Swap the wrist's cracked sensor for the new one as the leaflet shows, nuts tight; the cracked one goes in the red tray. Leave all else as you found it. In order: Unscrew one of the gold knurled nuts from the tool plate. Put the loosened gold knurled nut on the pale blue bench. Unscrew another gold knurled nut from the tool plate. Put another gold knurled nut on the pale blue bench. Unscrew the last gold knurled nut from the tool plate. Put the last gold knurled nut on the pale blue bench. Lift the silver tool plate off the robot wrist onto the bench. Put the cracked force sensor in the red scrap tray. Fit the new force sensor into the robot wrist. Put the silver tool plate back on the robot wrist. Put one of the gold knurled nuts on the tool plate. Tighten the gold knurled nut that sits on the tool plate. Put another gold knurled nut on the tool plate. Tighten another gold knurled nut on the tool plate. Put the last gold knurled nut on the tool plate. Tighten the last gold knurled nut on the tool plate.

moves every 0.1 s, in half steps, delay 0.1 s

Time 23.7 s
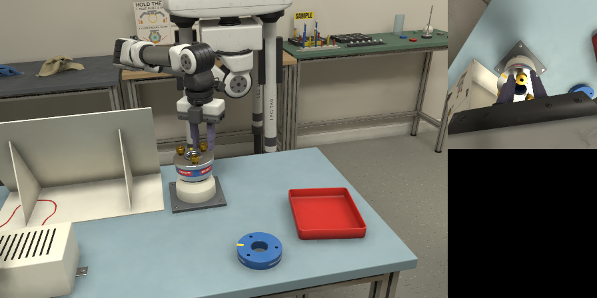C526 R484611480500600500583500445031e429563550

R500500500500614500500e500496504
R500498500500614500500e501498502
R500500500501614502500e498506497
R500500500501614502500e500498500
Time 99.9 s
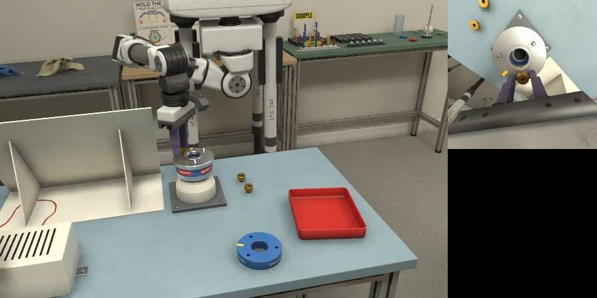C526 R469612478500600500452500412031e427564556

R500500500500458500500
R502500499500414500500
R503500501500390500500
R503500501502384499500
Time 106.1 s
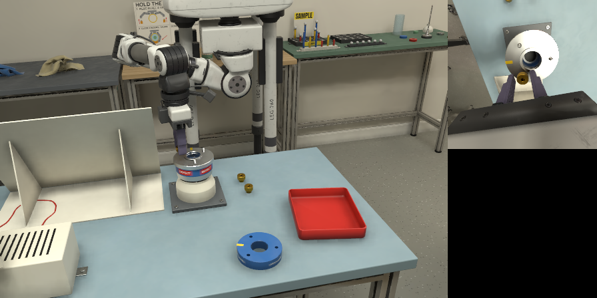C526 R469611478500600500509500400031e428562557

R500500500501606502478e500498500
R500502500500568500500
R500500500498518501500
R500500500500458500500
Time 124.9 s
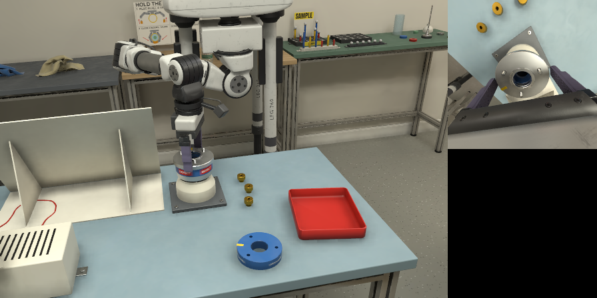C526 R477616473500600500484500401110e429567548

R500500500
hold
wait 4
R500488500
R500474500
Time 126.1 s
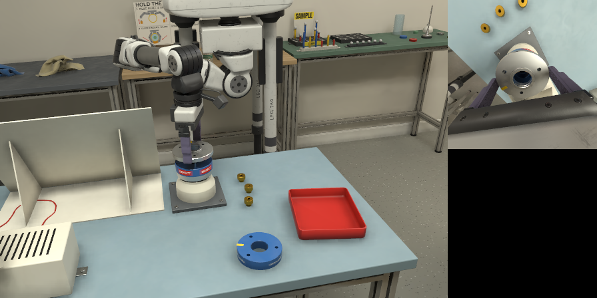C526 R477608473500600500484500401103e430563548

R553454516
R585472524
R602488529e520498461
R606496531e522506453
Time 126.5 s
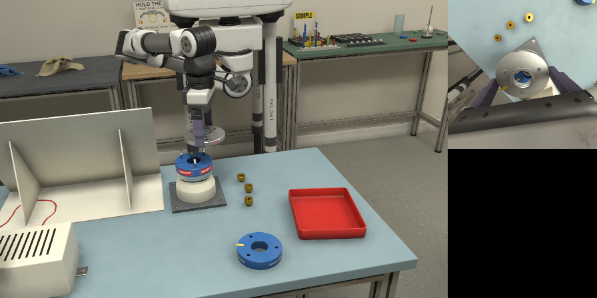C526 R490600477499600500484500401103e435558543

R606500531
R606502531e535496447
R606510531e535510437
R601526530e539508439
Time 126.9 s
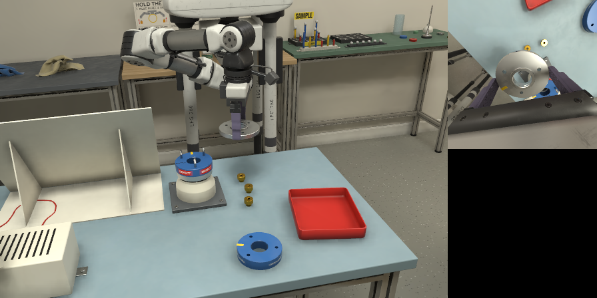C526 R513600483499600500484500401103e442558531

R588550526e535524439
R573570521e529546438
R550590515e519552452
R530600509
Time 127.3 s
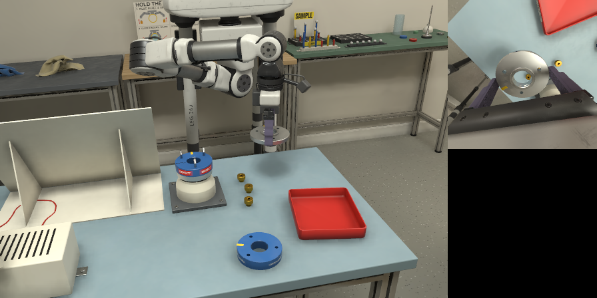C526 R531613488500600500484500401103e448566519

R513604506
R504600502
R500586500
R500566500
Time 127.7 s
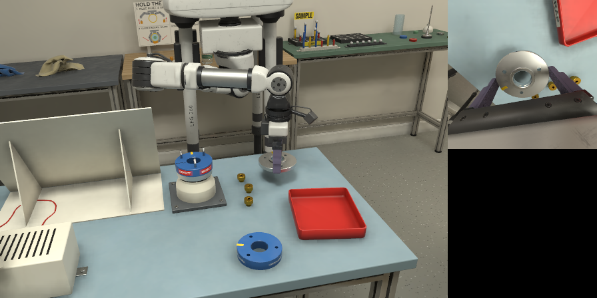C526 R533634489500600500484500401103e448574516

R500542500
R498524501
R498512501
hold
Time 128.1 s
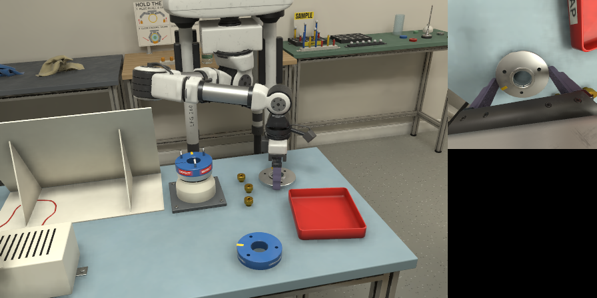C526 R534642489500600500484500401103e448577515

hold
R500506500500500500510
hold
hold
hold
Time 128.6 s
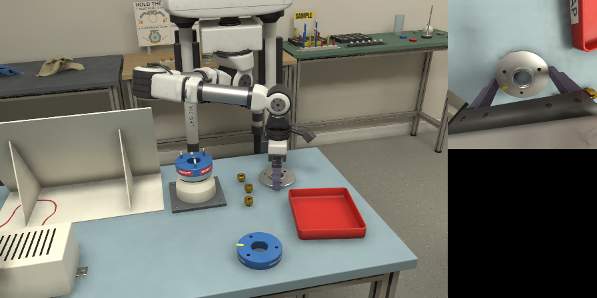C526 R534642489500600500484500401103e448577515

hold
hold
hold
hold
R500484500
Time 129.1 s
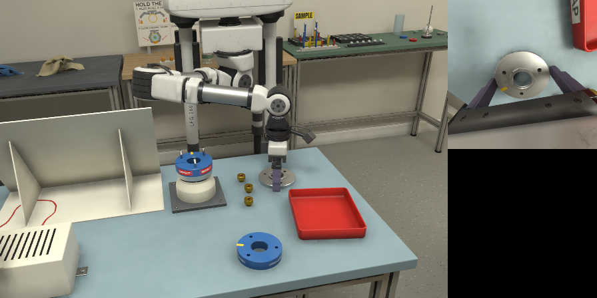C526 R534643489500600500484500401110e448577515

R500468500
R500452500
R500440500
R497424499
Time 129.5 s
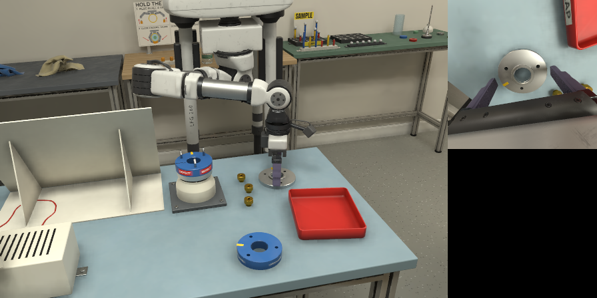C526 R534636489500600500484500401110e448573516

R492410498
R478404493
R464408488
R443424482
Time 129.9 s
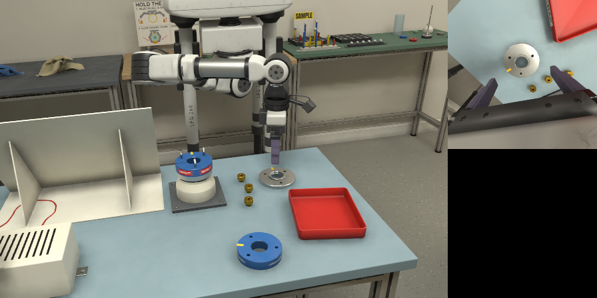C526 R530617488500600500484500401110e446566521

R424442478
R410462475
R404480474
R402492470
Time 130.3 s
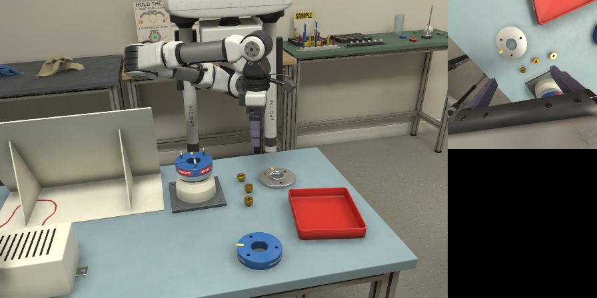C526 R514606484500600500484500401110e438566531

R402498470
R399500470e469504548
R401502472e474490552
R404510474e478500543
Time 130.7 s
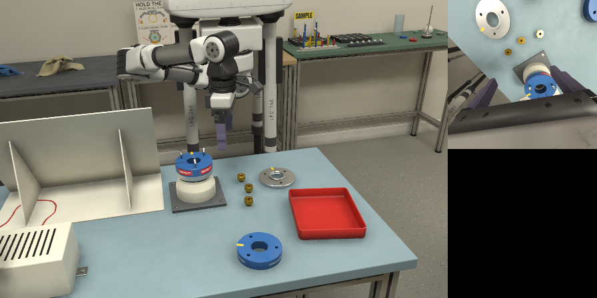C526 R493605478500600500484500401110e431568541

R414522474e479518530
R443540482e483526518
R473552491
R493558497
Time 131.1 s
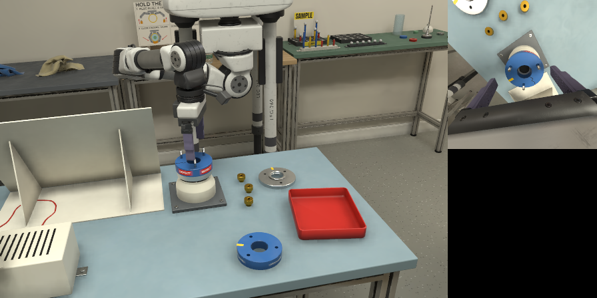C526 R478611474500600500484500401110e428573546

R497556499
R500536500
hold
hold
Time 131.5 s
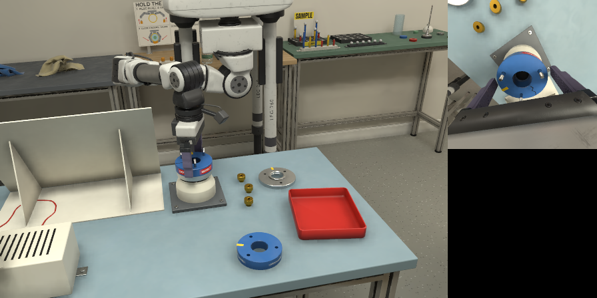C526 R477620473500600500484500401110e427577546

hold
R500500500500500500472
hold
hold
hold
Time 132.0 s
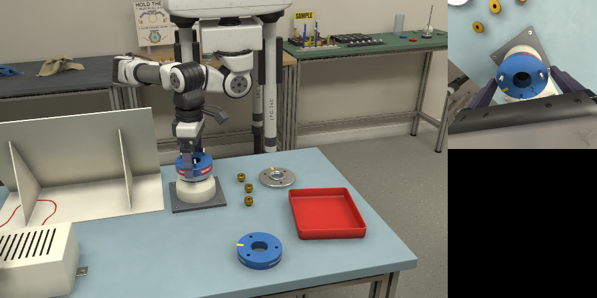C526 R477620473500600500484500401096e427577546

hold
hold
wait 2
R500476500
R500452500
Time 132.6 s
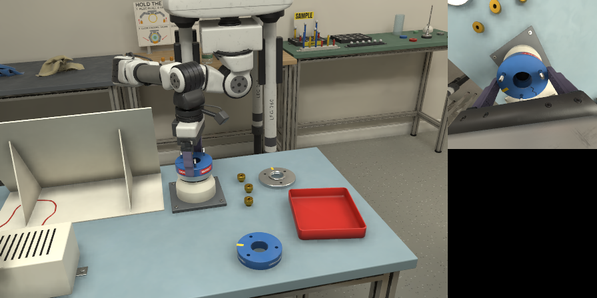C526 R477620473500600500484500401095e427576546

R500438500
R502436499
R508434497
R519438492
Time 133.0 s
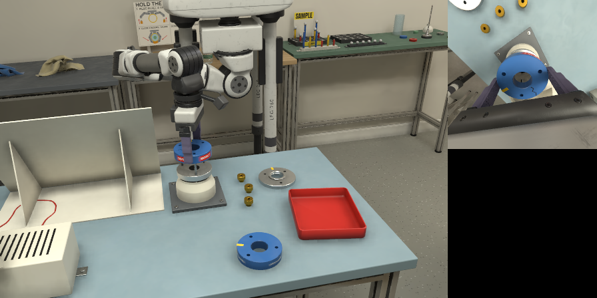C526 R477607473500600500484500401095e429569545

R548454483500498500500
R579472471
R597486466500498500500
R600494464500498500500
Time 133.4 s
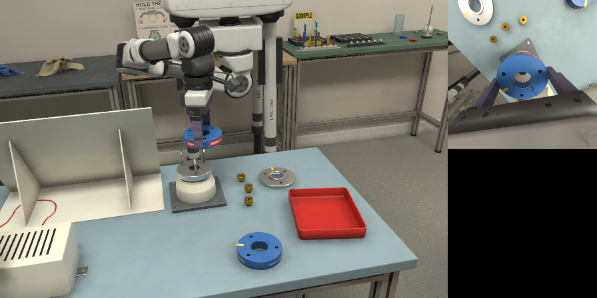C526 R490599469500600501484501401095e437564534

R600498464498496501500
R600500464
R603498464499496498500
R603498464
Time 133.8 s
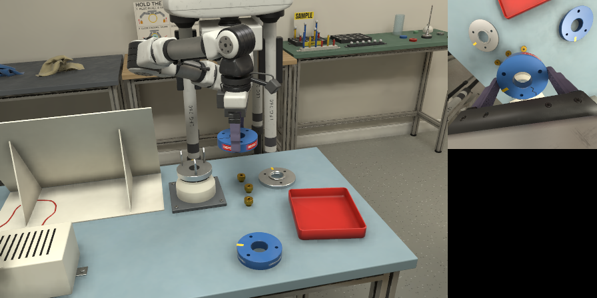C526 R511599461499600500487500401095e450561520

R600498464499498498500
R600498464498496501500
R600498464
R601500465
